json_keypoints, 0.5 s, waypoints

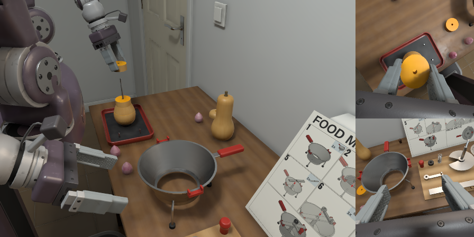R 166 -313 234, 84 -2 -55, -5 -100 -5, 94. L 294 220 248, 29 -25 -93, -67 -74 -1, 47. Base. Camera 138 -673 574, 33 78 -52, 92 -39 0
{"right": {"points": [65.8, -310.9, 299.3, 169.3, -256.4, 236.3, 163.1, -370.2, 231.0]}, "left": {"points": [259.4, 250.3, 359.5, 271.3, 195.8, 248.1, 316.3, 245.0, 248.8]}, "base": [0.0, 0.0, 0.000]}

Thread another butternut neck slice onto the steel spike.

{"right": {"points": [66.5, -311.1, 299.1, 170.0, -256.8, 235.9, 163.7, -370.5, 230.8]}, "left": {"points": [228.5, 265.5, 349.8, 237.9, 211.0, 238.4, 283.4, 257.9, 238.5]}, "base": [0.2, -0.2, 0.000]}
